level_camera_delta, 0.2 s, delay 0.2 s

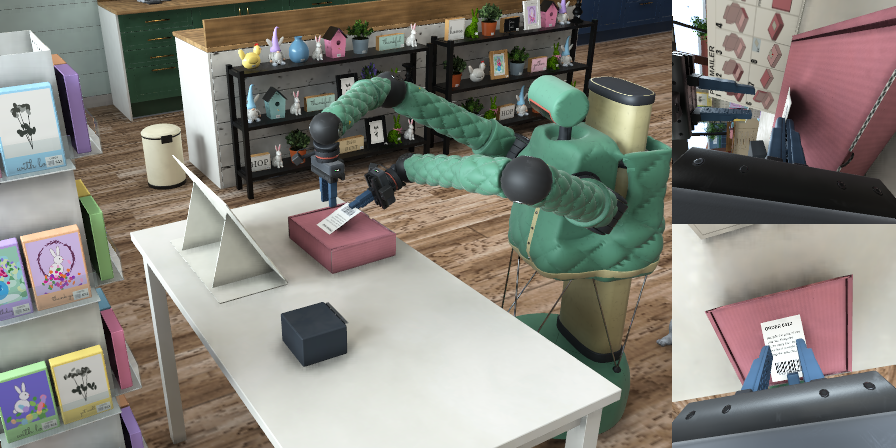R -40 798 1872, 0 100 1, -50 0 87, 34. L 32 838 1913, -81 37 -46, 32 93 19, 0. Base. Camera 954, -1 42 91, 100 2 0

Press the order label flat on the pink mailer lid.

R498557500500500500500 L507521504500500500500 B500500500
